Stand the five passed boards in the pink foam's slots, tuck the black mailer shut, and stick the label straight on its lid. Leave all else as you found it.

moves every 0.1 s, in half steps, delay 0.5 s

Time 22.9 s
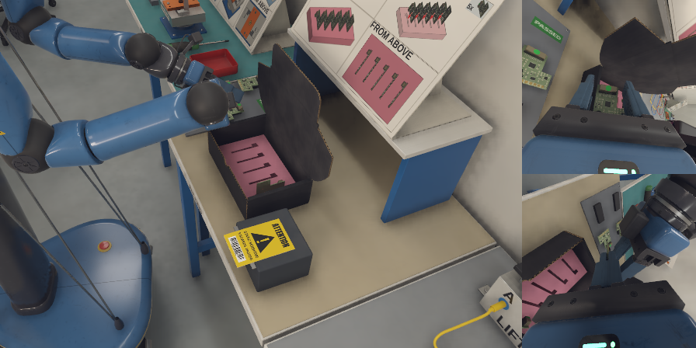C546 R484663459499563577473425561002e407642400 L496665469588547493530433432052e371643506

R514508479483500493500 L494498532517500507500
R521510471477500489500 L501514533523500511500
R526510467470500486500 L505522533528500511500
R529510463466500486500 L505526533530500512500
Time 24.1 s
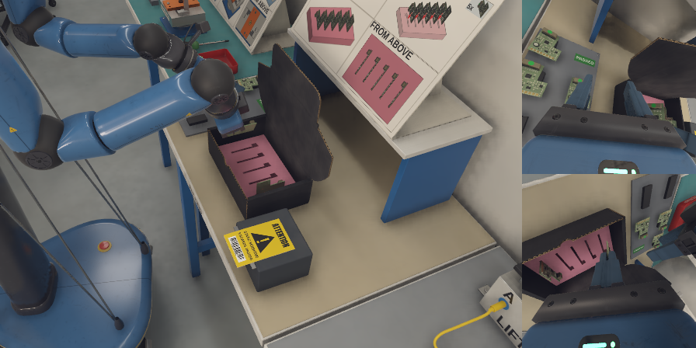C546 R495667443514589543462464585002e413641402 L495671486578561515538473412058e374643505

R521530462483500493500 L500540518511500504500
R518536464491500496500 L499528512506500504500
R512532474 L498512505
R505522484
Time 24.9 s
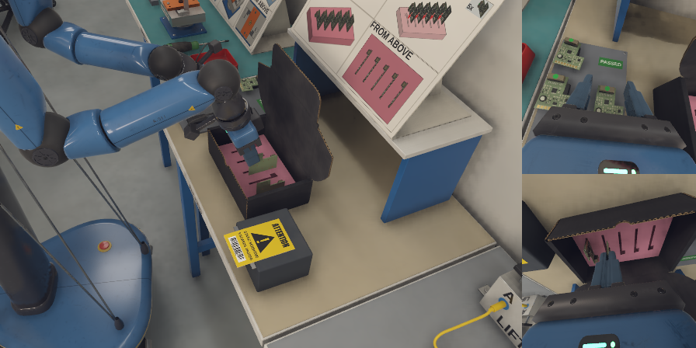C546 R506677427528595513459500591002e414640403 L496686496571563530540500408058e378643503

hold
hold
R498500501 L500500500
R498504501 L503504501
R497508499 L504508500
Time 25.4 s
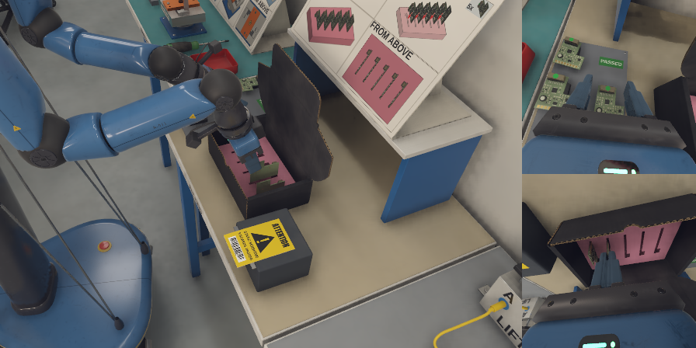C546 R506678426528595513459500591002e413641402 L496686496571563530540500408058e378643503

R497510499 L504508500502502499500
R500510500 L504508500
R500510500 L505508502
R500508500 L504508500
R500510500 L503510501
R498510501 L500510500
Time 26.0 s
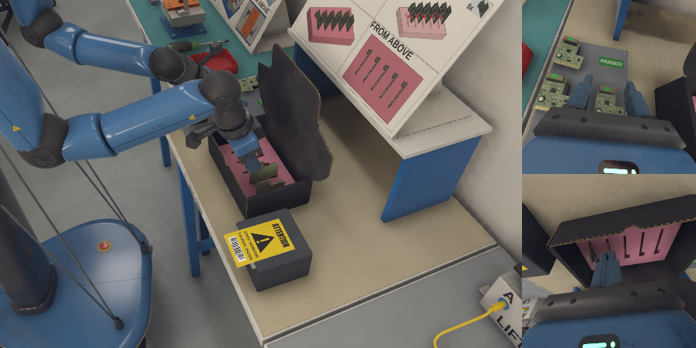C546 R506680426528595513459500591002e413641402 L497687496571563530539500408058e379643503

R498510501 L500508500
R500508500 L500508500
R500508500 L500510500
R500506500
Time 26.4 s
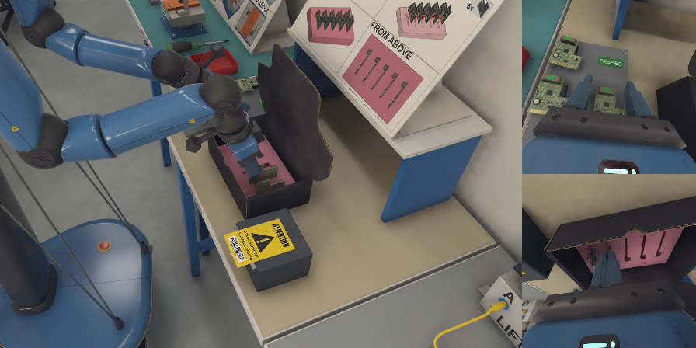C546 R506682426528595513459500591002e412641402 L498689497572563530539500408058e380643503

L500502500
hold
hold
hold
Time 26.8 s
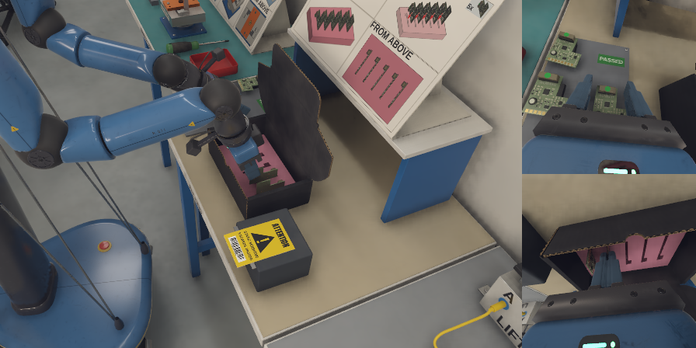C546 R506684427528595513459500591002e412641402 L498692497572563530539500408058e380643503

R499500498500500500514 L500498500500500500470
R499500498500500500510
hold
L499500498
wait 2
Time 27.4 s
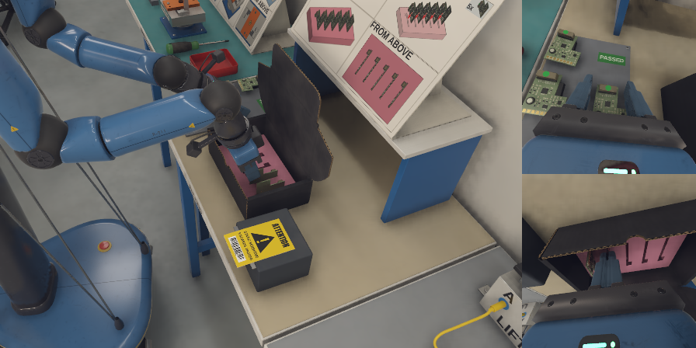C546 R506685426528595513459500591002e412641402 L498692497572563530539500408058e381643503

hold
hold
R500494500 L500494500
R500482500 L500486500
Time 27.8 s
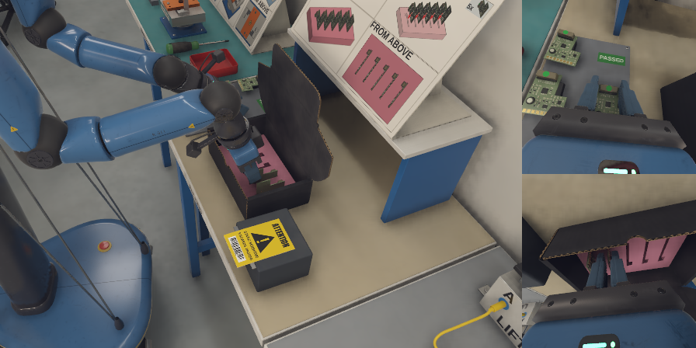C546 R506685426528595513459500591012e412641402 L498692497572563530539500408037e381643503

R497468504501500502500 L498472496496500497500
R493456508505500502500 L497458490491500496500
R486452516513500504500 L497450481485500492500
R476456523521500510500 L497450472477500489500
R470462530526500512500 L499452467472498489500
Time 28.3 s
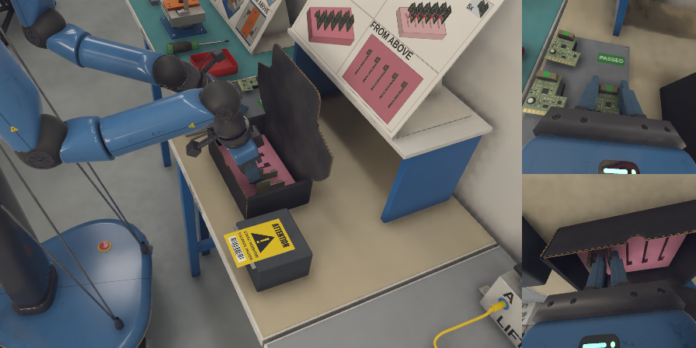C546 R506683426528595513459500591012e412641402 L498691497572563530539500408037e380643503

R468466534530500514500 L499452462470498488500
R466468535531500513500 L498456461469500487500
R466466535531500513500 L497464459470500486500
R466466535531500513500 L496470455470500486500
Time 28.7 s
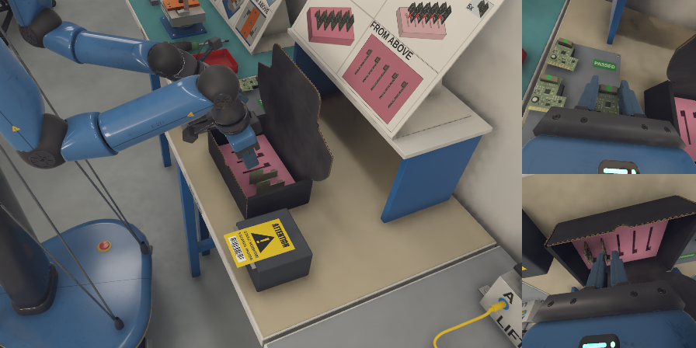C546 R502673430524595522459490591012e413641402 L497681493575562523539487409037e377643504

R466466535532500515500 L494478452469500487500
R468466534532500515500 L495484449469500487500
R470470533530500514500 L496484451471500487500
R472478534529500513500 L496486462477500489500
